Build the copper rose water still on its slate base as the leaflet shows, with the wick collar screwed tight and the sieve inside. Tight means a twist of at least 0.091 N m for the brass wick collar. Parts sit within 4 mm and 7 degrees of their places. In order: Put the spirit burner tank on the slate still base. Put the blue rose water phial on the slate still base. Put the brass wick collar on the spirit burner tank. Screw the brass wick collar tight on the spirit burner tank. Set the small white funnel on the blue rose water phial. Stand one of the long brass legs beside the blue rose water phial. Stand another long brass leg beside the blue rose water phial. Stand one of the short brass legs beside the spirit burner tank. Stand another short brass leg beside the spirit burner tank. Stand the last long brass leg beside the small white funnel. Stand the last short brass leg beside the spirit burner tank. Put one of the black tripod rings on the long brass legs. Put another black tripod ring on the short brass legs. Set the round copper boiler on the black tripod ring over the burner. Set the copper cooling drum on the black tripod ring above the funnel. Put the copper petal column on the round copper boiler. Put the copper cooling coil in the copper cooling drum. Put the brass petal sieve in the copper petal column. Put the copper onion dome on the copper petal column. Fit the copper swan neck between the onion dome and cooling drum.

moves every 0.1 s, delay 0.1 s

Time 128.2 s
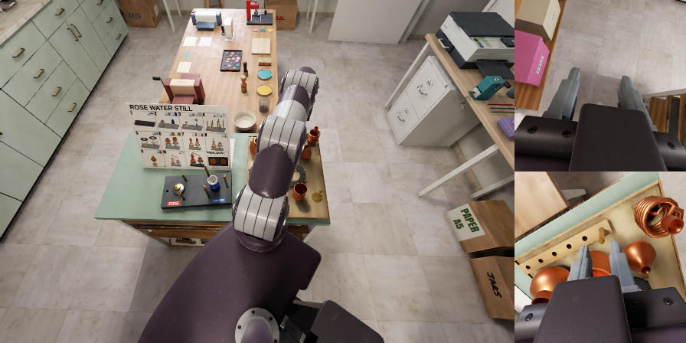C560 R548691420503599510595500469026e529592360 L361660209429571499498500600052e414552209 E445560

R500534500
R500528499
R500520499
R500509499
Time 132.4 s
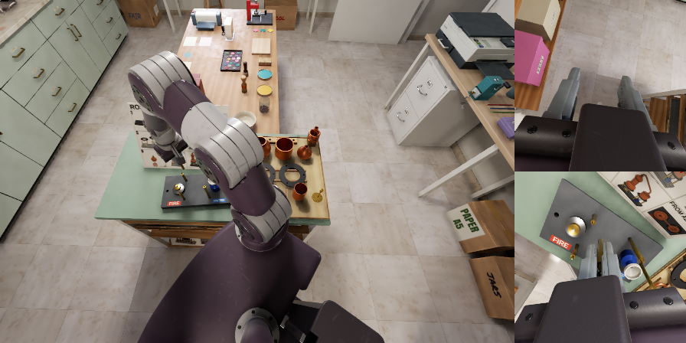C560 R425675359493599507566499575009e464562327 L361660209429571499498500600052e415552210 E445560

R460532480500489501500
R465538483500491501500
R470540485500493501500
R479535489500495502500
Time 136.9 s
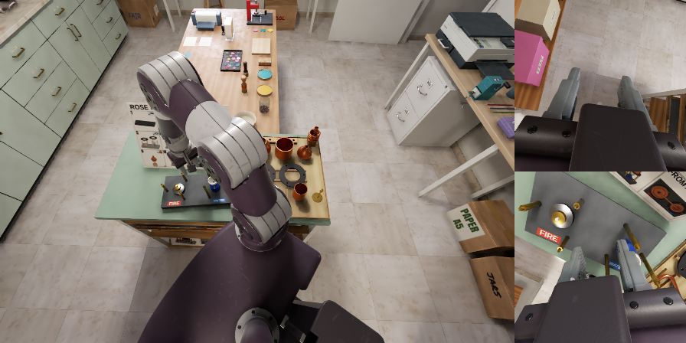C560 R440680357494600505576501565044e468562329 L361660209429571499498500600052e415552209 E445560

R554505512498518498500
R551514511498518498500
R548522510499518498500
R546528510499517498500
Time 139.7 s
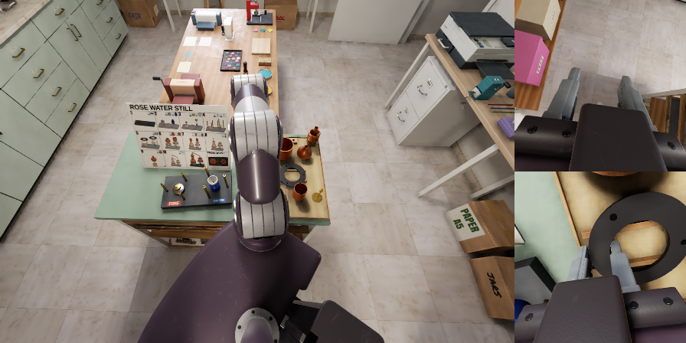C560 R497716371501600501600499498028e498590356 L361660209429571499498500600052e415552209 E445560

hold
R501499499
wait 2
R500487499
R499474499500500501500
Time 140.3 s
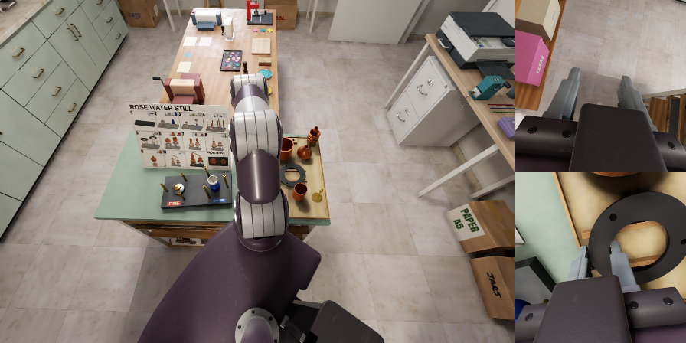C560 R497716371501600501600499498028e498590356 L361660209429571499498500600052e415552209 E445560

R493463496
R486458493
R478458490500498500500
R471462488
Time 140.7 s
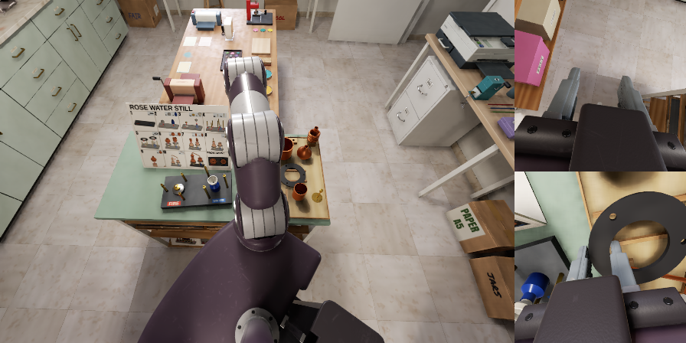C560 R492700369500600502600500498028e496577351 L361660209429571499498500600052e415552209 E445560

R466465486499498500500
R463469485499497500500
R461474484499496500500
R459479483
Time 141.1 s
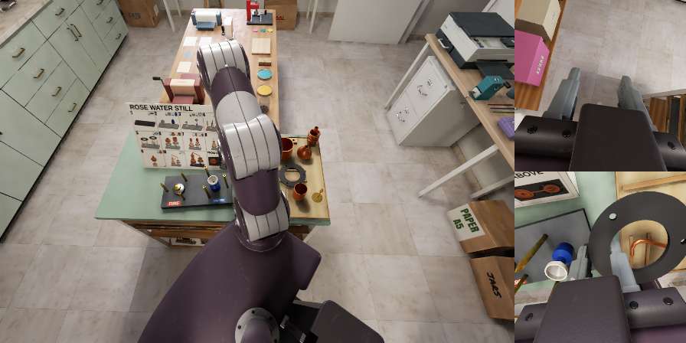C560 R478686364500600502600500502028e488564341 L361660209429571499498500600052e415552209 E445560

R456485483500497501500
R455492482
R454495482499498501500
R456497483499498501500
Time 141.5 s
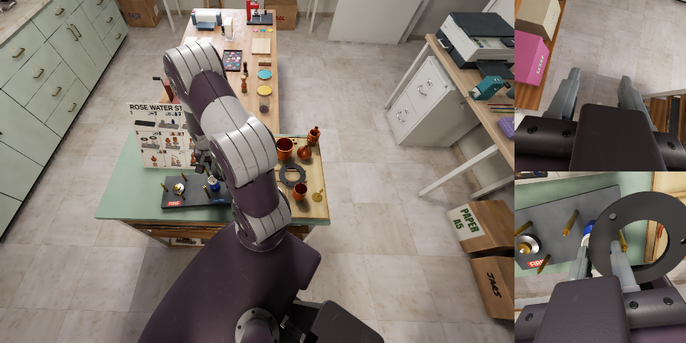C560 R458681356500600501600500505028e477560332 L361660209429571499498500600052e415552210 E445560

R466502486
R478506490500499500500
R490504495
hold
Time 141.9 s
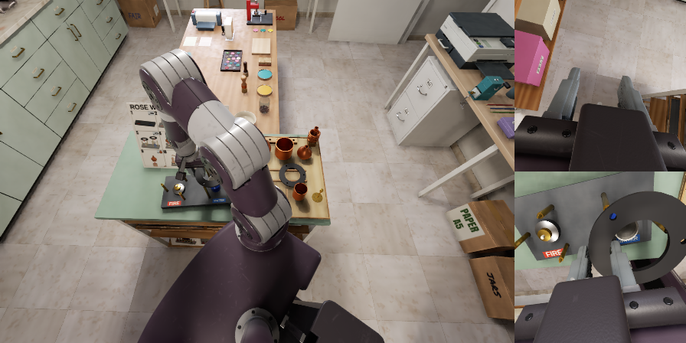C560 R446682351501600501600499507028e468562328 L361660209429571499498500600052e415552209 E445560

hold
hold
R500503501
R499507501
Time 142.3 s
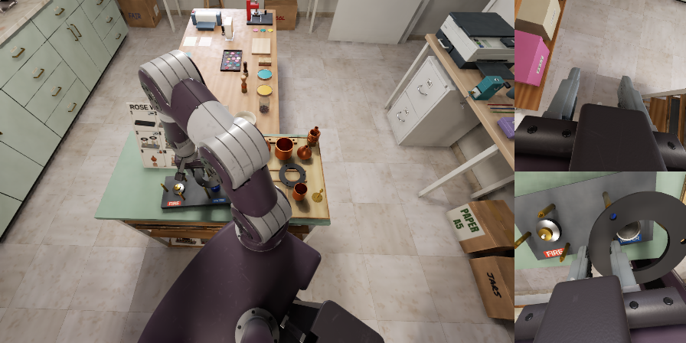C560 R445682351500600501600500507028e467562328 L361660209429571499498500600052e415552209 E445560

R499509501
R501509500
R501508499500500500500
R502507499
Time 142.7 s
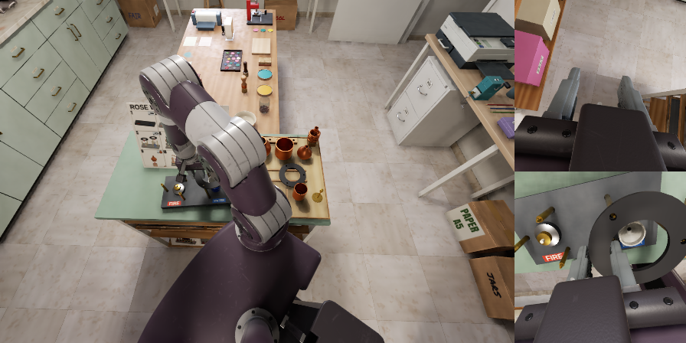C560 R445687351500600501600500507028e466565330 L361660209429571499498500600052e415552209 E445560

R501504499
hold
hold
hold
R501500500500500500514
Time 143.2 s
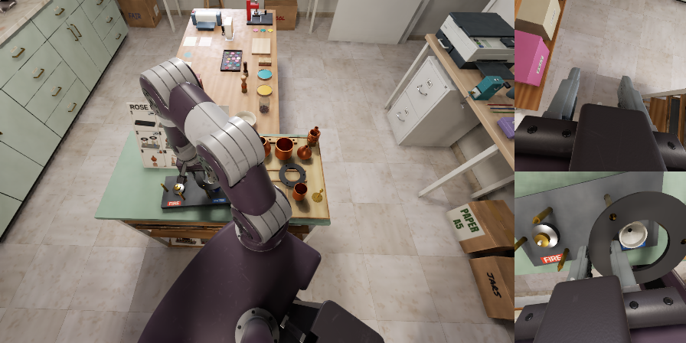C560 R445688351500600501600499507028e465567331 L361660209429571499498500600052e415552209 E445560

hold
hold
hold
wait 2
R505488500
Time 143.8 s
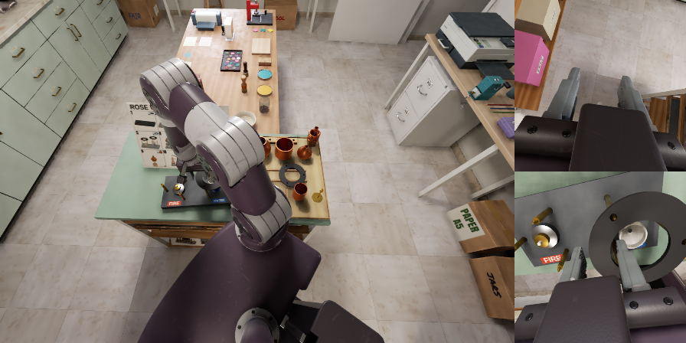C560 R445688351501600501600499507042e465567331 L361660209429571499498500600052e415552209 E445560

R511478502500501500500
R526479505500500500500
R541486507
R549493509
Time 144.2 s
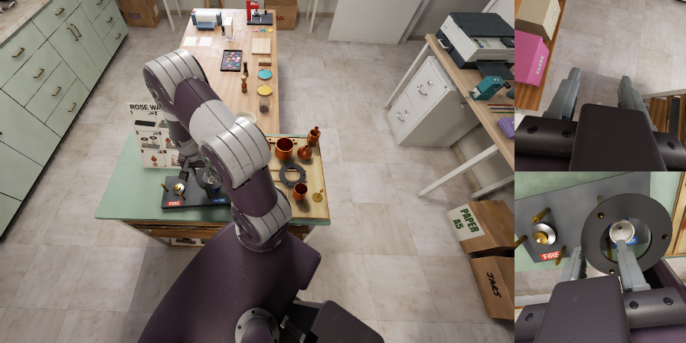C560 R450682353500600501600500507042e471561330 L361660209429571499498500600052e415552209 E445560

R551497510499500500503
R550500510500501500500
R551503509500502499500
R549509509500503499500
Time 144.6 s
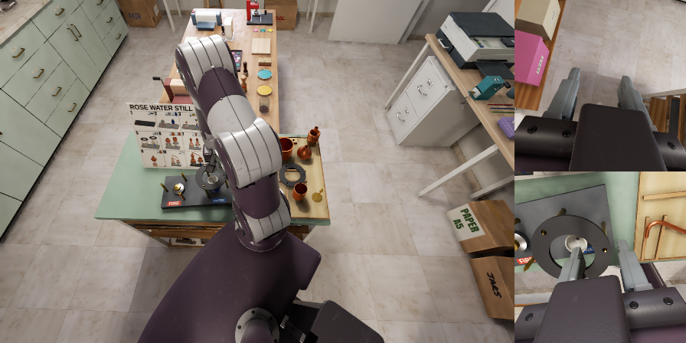C560 R471680357499600500600501507045e484558333 L361660209429571499498500600052e415552209 E445560

R548516509500503499500
R546520509500503499500
R546521509501503499500
R546522510501503499500
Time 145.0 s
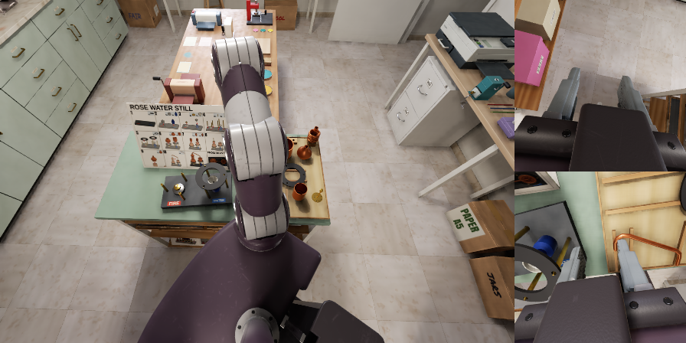C560 R494687362499600500600501502045e500564343 L361660209429571499498500600052e415552209 E445560

R546522509500503499500
R547522508
R546521508501502499500
R545521508
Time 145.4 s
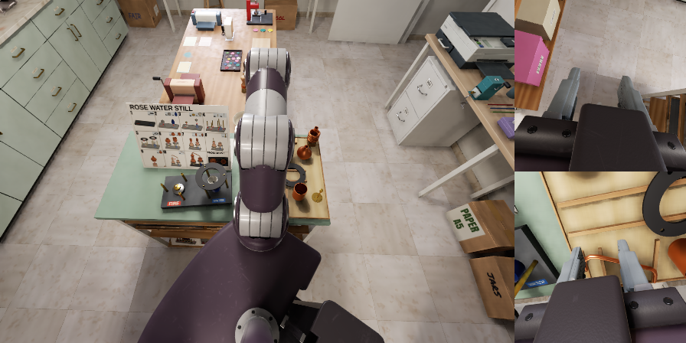C560 R511696366499600500600501499045e510571348 L361660209429571499498500600052e415552209 E445560

R542519508
R533515506
R522510504
R511505502
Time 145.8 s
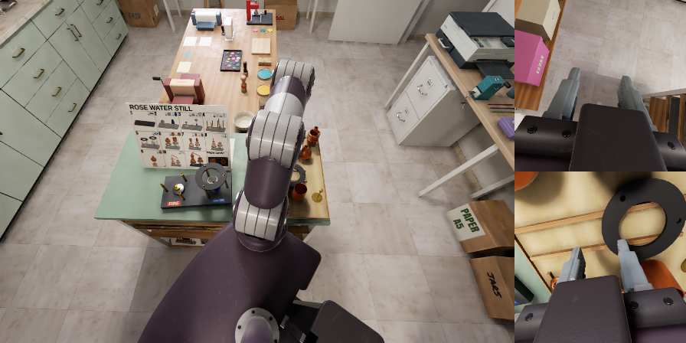C560 R528704369499600500600501498045e523580351 L361660209429571499498500600052e414552209 E445560

R504501500
hold
hold
hold
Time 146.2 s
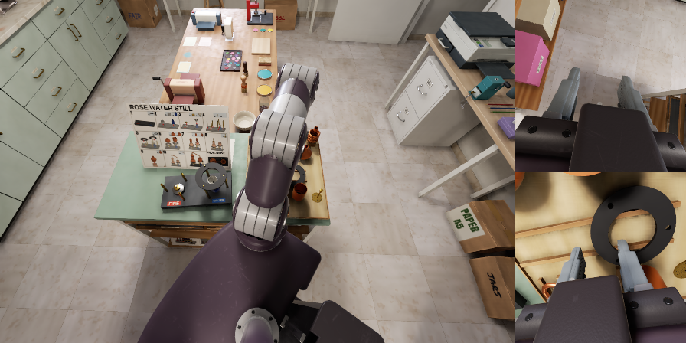C560 R531706370500600500600500498045e526581351 L361660209429571499498500600052e415552209 E445560

hold
R499499499
hold
hold
